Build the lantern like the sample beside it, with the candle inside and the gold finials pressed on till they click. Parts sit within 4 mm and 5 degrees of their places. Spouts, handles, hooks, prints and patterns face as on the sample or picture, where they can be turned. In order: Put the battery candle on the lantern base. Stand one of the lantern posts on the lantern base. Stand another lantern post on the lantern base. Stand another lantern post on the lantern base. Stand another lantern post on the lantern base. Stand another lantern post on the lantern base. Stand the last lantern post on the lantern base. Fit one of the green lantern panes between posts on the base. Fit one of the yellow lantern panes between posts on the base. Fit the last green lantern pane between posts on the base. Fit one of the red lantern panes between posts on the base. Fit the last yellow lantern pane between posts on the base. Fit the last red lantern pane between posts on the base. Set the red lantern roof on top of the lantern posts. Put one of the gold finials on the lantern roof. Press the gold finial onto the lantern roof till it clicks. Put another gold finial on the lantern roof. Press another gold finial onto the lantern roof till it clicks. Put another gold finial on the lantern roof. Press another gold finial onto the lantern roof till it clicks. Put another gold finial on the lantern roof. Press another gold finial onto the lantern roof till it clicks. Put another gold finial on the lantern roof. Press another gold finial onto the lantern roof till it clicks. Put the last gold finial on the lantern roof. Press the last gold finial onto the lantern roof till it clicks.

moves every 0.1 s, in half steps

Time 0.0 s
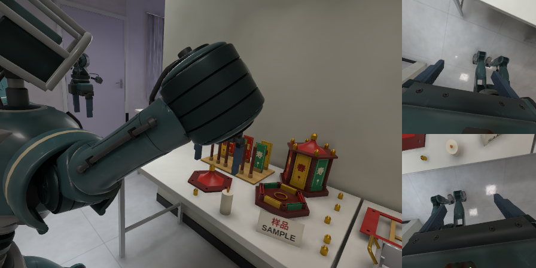C516 R514560379499600499578500438110e503507305 L379555469499600500578500438110e308514449

hold
R500496500 L500496500
R500488500e500488500 L500488500e500488500
R500476500e500476500 L500476500e500476500
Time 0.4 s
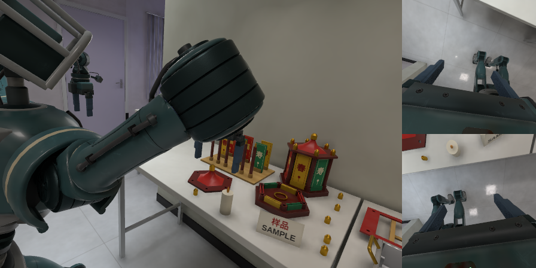C516 R514558379499600499578500438110e503506305 L379553470499600500578500438110e308513449

R500466500e500464500 L500466500e500464500
R500458500e500458500 L500456500e500458500
R500448500e497454501 L500448500e501452498
R500448500e497454501 L500448500e501454498
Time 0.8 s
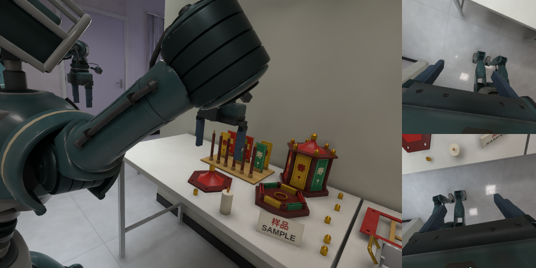C516 R514549379500600499578500438110e503498305 L379543469499600500578500438110e308504449

R500454500e500458500 L500454500e501456498
R500460500e500460500 L500460500e500460500
R500460500e500460500 L500462500e500460500
R500460500e500460500 L500462500e499460502
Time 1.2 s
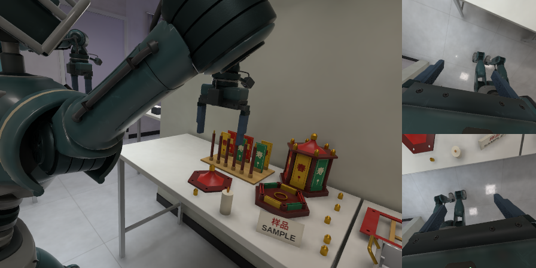C516 R514540379499600499578500438110e503489305 L379534469499600500578500438110e308496448

R500458500e500458500 L500458500e500458500
R500462500e500460500 L500460500e500460500
R500460500e500460500 L500460500e500460500
R500462500e500460500 L500462500e499460502
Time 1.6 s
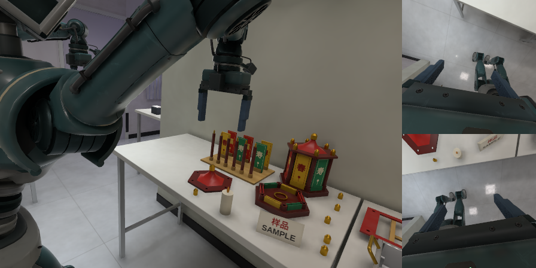C516 R514531379500600499578500438110e503480305 L379525469499600500578500438110e308487448

R500458500e500458500 L500458500e500458500
R500458500e500458500 L500458500e500458500
R500458500e500458500 L500458500e500458500
R500460500e500458500 L500460500e500458500
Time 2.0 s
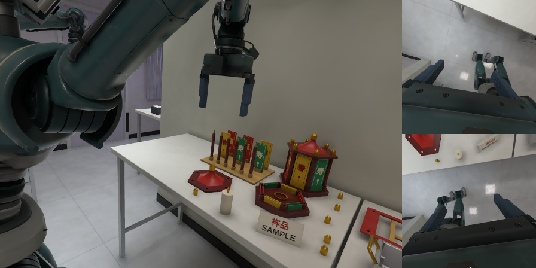C516 R514522379500600499578500438110e503471305 L379517469499600500578500438110e308478448

R500460500e500458500 L500458500e500458500
R500458500e500458500 L500458500e500458500
R500464500e503460499 L500466500e499462502
R500476500e503466499 L500476500e498468503
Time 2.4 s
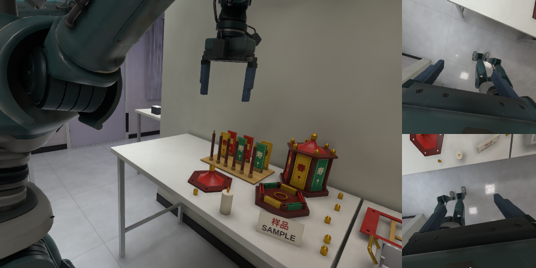C516 R514514379500600499578500438110e503462305 L379509469499600500578500438110e308469449

R500490500 L500488500
hold
hold
hold
hold
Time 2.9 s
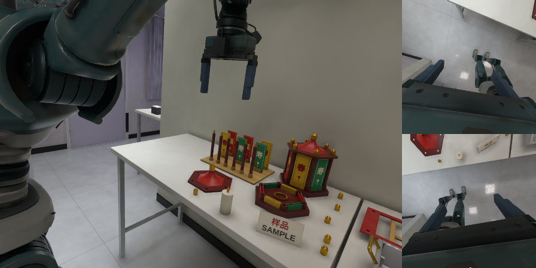C516 R514514379499600499578500438110e503460305 L379508469499600500578500438110e308467449

R500498500
hold
R502498497500502500500
R506498492500504500500
R512498486503506499500
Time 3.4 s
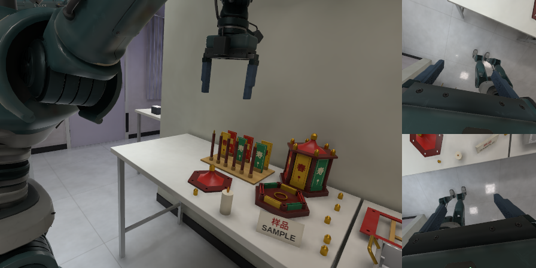C516 R515513378500600500577500436110e503461304 L379508469499600500578500438110e308467449

R515498481504508501500e495508479
R517496478504508501500e492506476
R518496473504510501500e492510473
R521498469504512501500e492518468
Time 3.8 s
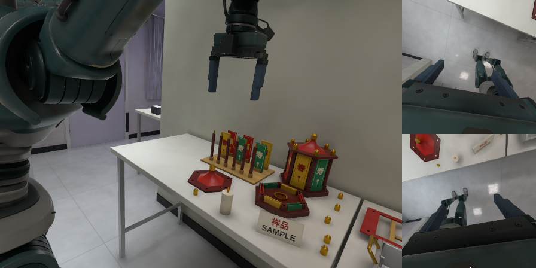C516 R519513373499600503572503431110e502463299 L379508469499600500578500438110e308467449

R524502465506514502500e490522464
R525504464506516502500e491526463
R523506462508516503500e492530461
R521510461508514503500e492536461
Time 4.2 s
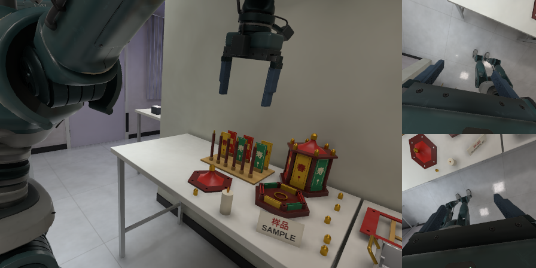C516 R524514365498600509564508424110e501469291 L379508469499600500578500438110e308467449

R520514463508514506500e496542463
R518520466509512508500e498544467
R516522470509512508500e499546470
R512526475509510508500e501552474
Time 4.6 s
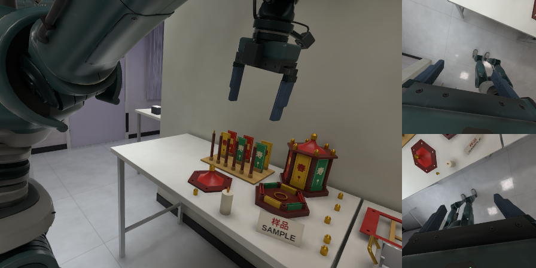C516 R528518358493598516556517419110e500478283 L379508469499600500578500438110e308467449

R510530482509508508500e505552482
R507534490508504510500e511556488
R504534498508502510500e515554496
R502534508508500510500e517556500
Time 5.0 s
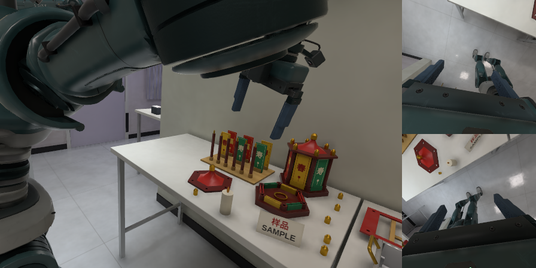C516 R529525357487597522552526419110e502490280 L379508469499600500578500438110e308467449

R499534516506498509500e524554511
R497532522504494508500e527550518
R495528528501492506500e529544522
R492524533501490506500e530534527
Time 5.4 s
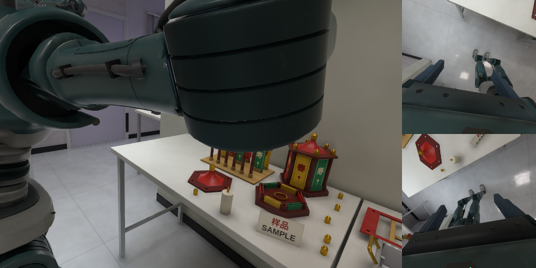C516 R528532362480595524554531422110e507500283 L379508469499600500578500438110e308467449

R491520538501488503500e529528532
R493516539497486501500e529526536
R493510539497486498500e529518539
R493506539495486497500e527506538 Le500496500
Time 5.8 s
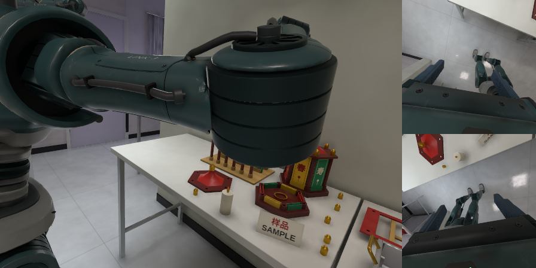C516 R527535370478595520562530427110e513506291 L379508469499600500578501438110e308467449

R491502538494488494500e525498538 Le501498498
R494498537494488491500e525492541 Le502500497
R496494534492488490500e521488541
R498494528491488489500e517482536
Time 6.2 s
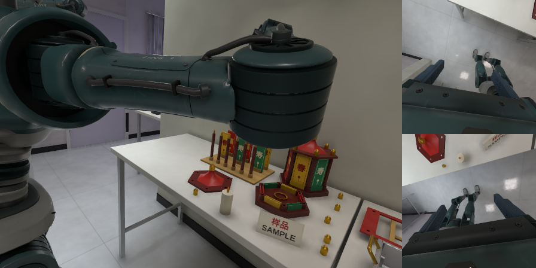C516 R525534377482597514570522432110e518504299 L379508469499600500578501438110e308467448

R499492523491490489500e514478533
R499490519491492489500e511476529
R502488516492494487500e508474524
R503486514493494488500e505472521
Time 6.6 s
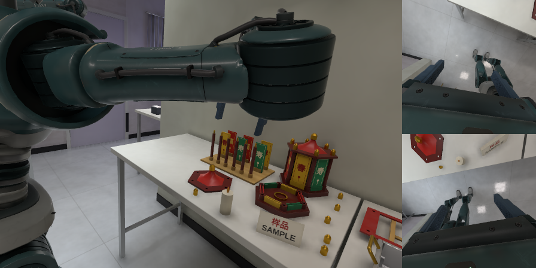C516 R525532381490599506575511435110e520499305 L379508469499600500578500438110e308467448

R505488511492494490500e505476521
R504488508492496490500e505482518
R504490508494498491500e503482514
R504492505496498492500e500484510
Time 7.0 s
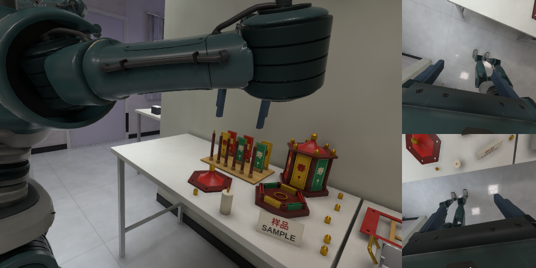C516 R526530383497600502577503437110e521495309 L379508469499600500578500438110e308467448

R503492502497498493500e500486507
R502494501498498496500
hold
hold
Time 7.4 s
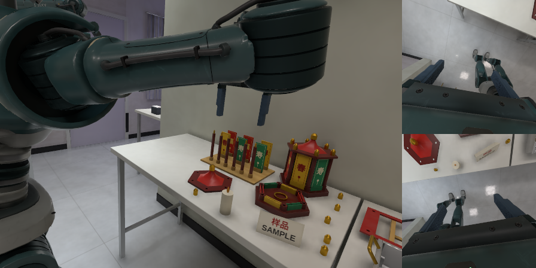C516 R527529383500600500578500437110e521493310 L379508469499600500578500438110e308467448

R502508518501502498460 L500504517
R504522537501504498460 L503512536
R506552555506508494460 L504534555
R509582562510512490467 L505556568
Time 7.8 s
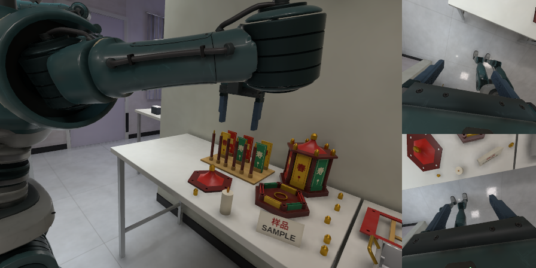C516 R527536391503600503575500434086e522493315 L379513478499600499578500438110e309468451

R510604560513516487500 L504568573501500498500
R510618557515518486500e509522526 L507568572
R509624552516520484500 L505552564
R509626547516520484500 L502530550
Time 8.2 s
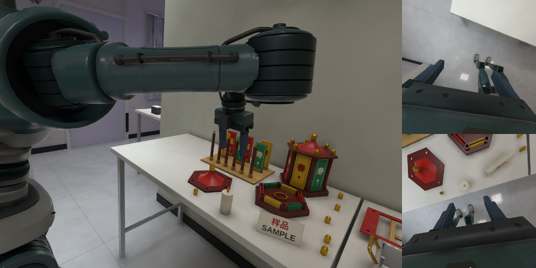C516 R529561403514598511566499425067e524498321 L379525492500600499578500438110e312471457

R509624540513520485500 L503512531501500498500
R508618534513518485500 L503502517
R505600525510512490500 L500500507
R503578514
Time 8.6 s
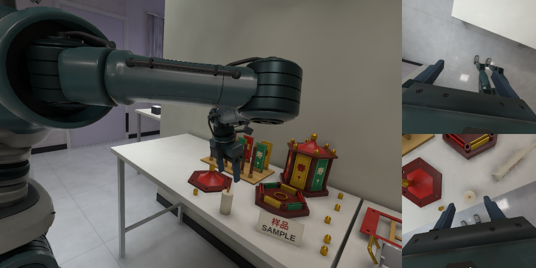C516 R530584409524596516557500418067e526506329 L379526495500600500578500437110e314471458

R504546505502502497500
R500526500501500498500
hold
R500502500
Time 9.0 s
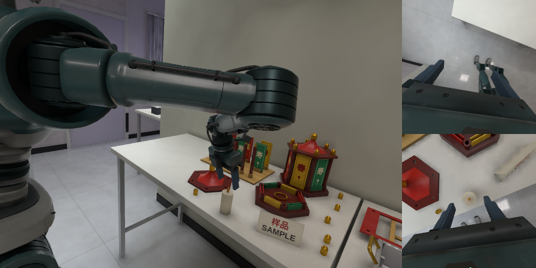C516 R530589409524596517557500418067e526509331 L379526495500600500578500437110e313471458

hold
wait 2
R502514501
R502530501e500506510
R503550502e500514522
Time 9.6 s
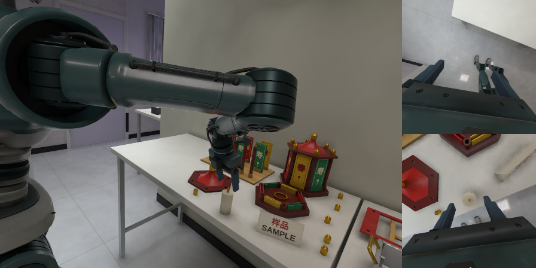C516 R531592410524596516557500418067e526510332 L379526495500600500578500437110e313471458

R506560506
R506564506
R507558504499500502460
R506542502500500500460
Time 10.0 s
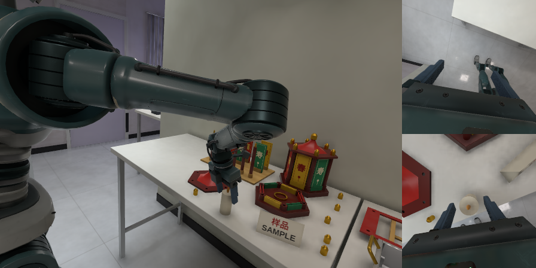C516 R532604411524596516557499418061e525515337 L379526495500600500578500437110e313471458

R503524502500500500460
R500508500500500500460
R500502500500500500460
R500500500500500500490
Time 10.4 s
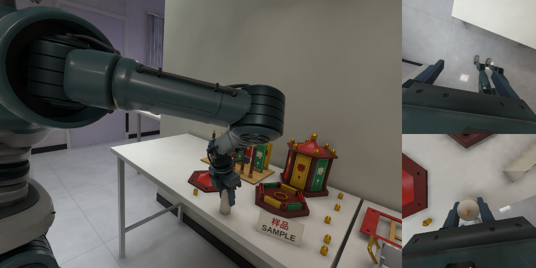C516 R532608411524596516557499418039e525516338 L379526495500600500578500437110e313471458

R500500500500500500490
R500500500500500500490
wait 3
R499482497
R503462492500502500500
R511438473500506500500
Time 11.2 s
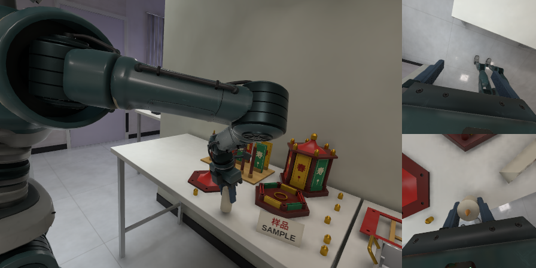C516 R533602410524596516556499417039e525515336 L379526495500600500578500437110e313471458

R519422450500510500500
R526416433500512500500
R528422427500514500500
R523438438500510500500
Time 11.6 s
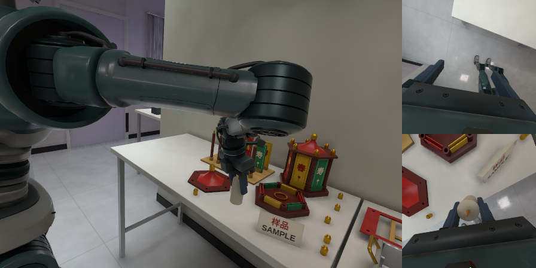C516 R538586396526596514549500413039e525508320 L379526495500600500578500437110e313471458

R516454455500506500500
R510474475500504500500
R505486489
R502494497
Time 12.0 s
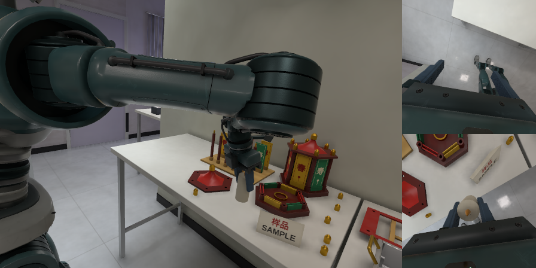C516 R540580391526596514547500412039e523506312 L379526495500600500578500437110e313471458

R501498498
hold
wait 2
B505501499
B515503498
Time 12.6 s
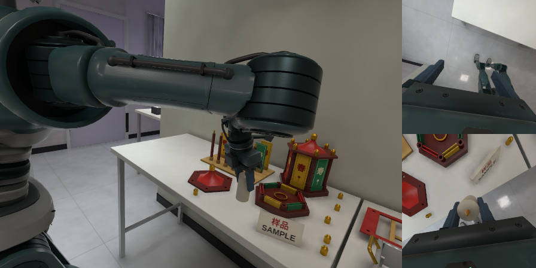C516 R541580392526596514547500412039e523506312 L380526496500600500578500437110e314471458

B526506496
B537509495
B546511493
B554512492
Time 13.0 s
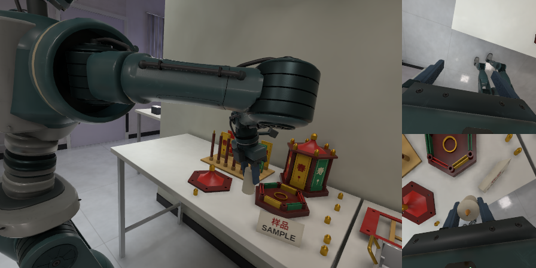C516 R548580405526596513545500411039e528506323 L390526512500600500577500436110e321471473

B559513491
B564514491
B567514490
B567514490
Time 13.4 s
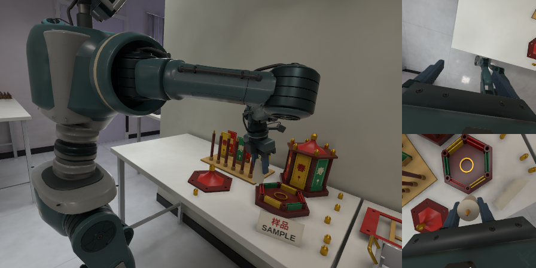C516 R563580425527596512543500410039e540506344 L407526537500600500575500434110e337471499

B566514490
B563514490
B559513491
B553512492
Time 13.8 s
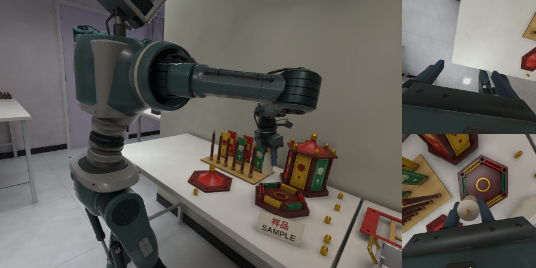C516 R577581445527596512540500408039e552506364 L424526561500600500573500432110e354471525

B544510494
B535508495
B525506496
B515503497
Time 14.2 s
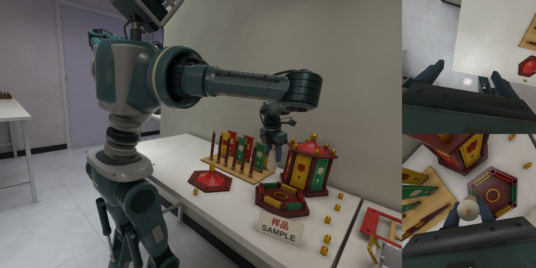C516 R584581455527596511539500408039e559506377 L433526573500600500572500431110e363471541

hold
hold
hold
hold
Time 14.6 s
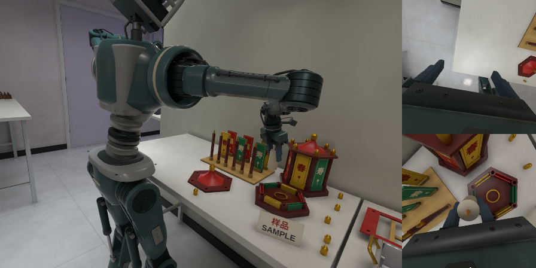C516 R584580455527596511539500408039e560506377 L433526573500600500572500431110e364471542

hold
hold
hold
R503496485
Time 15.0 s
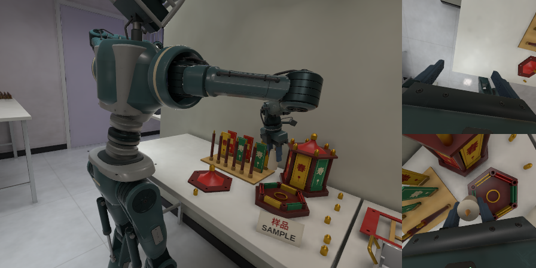C516 R584580455527596511539500408039e560506377 L433526573500600500572500431110e364471542

R510494468500502500500
R516504444500508500500
R520520427500512500500
R520544424500514500500
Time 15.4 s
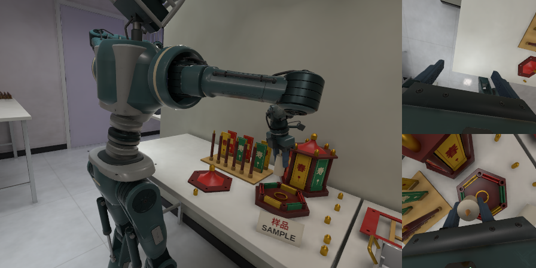C516 R588583442528596510533500406039e556507369 L433526573500600500572500431110e364471542

R518558435500514500500
R510558456
R505548482500504500500
R501532496
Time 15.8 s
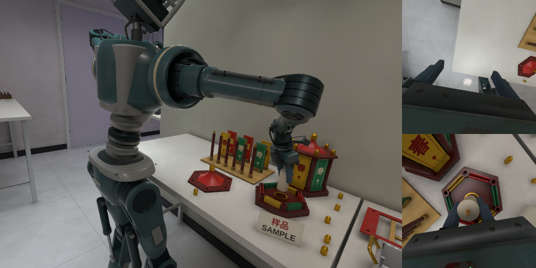C516 R590594435528596508528500404039e553509365 L433526573500600500572500431110e364471542

R500516500
R500506500
hold
hold
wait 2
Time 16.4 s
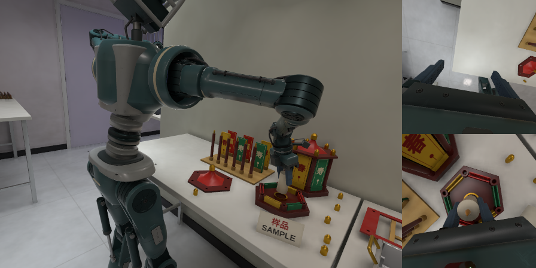C516 R590596435528596508528500404039e554510366 L433526573500600500572500431110e364471542

R498510499
R498520496498500499500
R498526496
R499526497
